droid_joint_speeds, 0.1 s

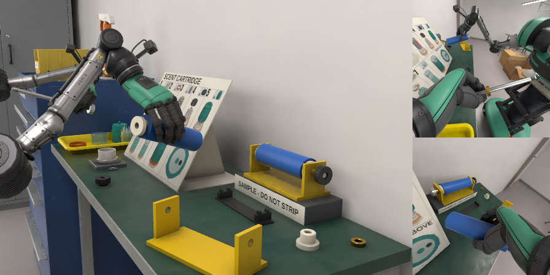R joints 33 49 10 116 17 -115 76, 500 -485 160, 24 4 -97, 20 -98 1, 41, tips 15 19 124, 20 77 125, 4 74 125, -12 71 121, -28 71 109. L joints 84 20 -56 62 124 -105 -25, 481 33 172, -76 -5 -65, 0 100 -8, 0, tips 15 -40 124, 21 -52 126, 4 -52 124, -12 -47 121, -29 -50 109. Torso joints 149. Base. Camera -20 -1241 342, 63 75 -20, 77 -64 0

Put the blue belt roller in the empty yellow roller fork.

[-0.04, 0.05, -0.03, 0.01, 0.06, 0.01, 0.08, 0.73, 0.000, 0.000, 0.000, 0.000, 0.000, 0.000, 0.000, 0.000, 0.000, 0.000, 0.000, 0.000, 0.000, 0.000, 0.000, -0.01, -0.01, -0.01, 0.00, -0.01, 0.01, 0.00, 1.00, 0.000, 0.000, 0.000, 0.000, 0.000, 0.000, 0.000, 0.000, 0.000, 0.000, 0.000, 0.000, 0.000, 0.000, 0.000, 0.003, 0.000, 0.000, 0.00]
